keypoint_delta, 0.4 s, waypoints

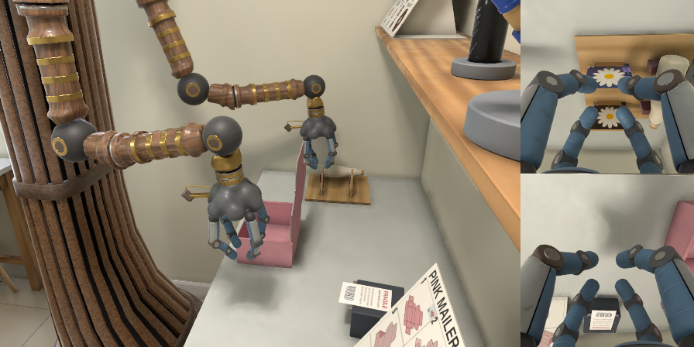R -50 554 833, 12 99 5, 81 -12 57, 40, tips 0 -30 179, 29 0 179, 0 29 179, -30 0 179. L 217 595 1447, 13 99 -4, -54 11 83, 45, tips 0 33 179, 32 0 179, 0 -32 178, -32 0 178. Base. Camera 1490, -1 40 92, 100 2 0

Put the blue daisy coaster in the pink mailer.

R499500500496500497504499502t500500500i500500500m500500500r500500500 L502500502504500502502500501t500500500i500500500m500500500r500500500 B500500500
